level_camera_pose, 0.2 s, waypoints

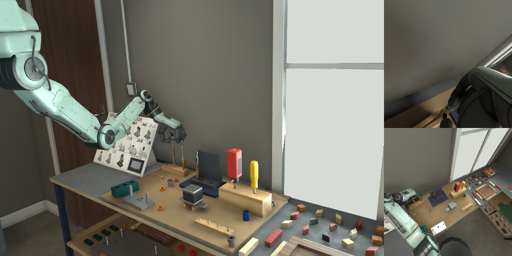R -118 477 1513, 0 100 0, 99 0 -17, 13, tips 22 34 128, 23 79 131, 8 52 89, -13 48 79. Base. Camera 641, -1 26 97, 100 6 0
R470619628500600500599500483013t500500500i500500500m500500500r500500500 B500500500

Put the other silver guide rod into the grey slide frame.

R470622628500600500599500483013r499500499
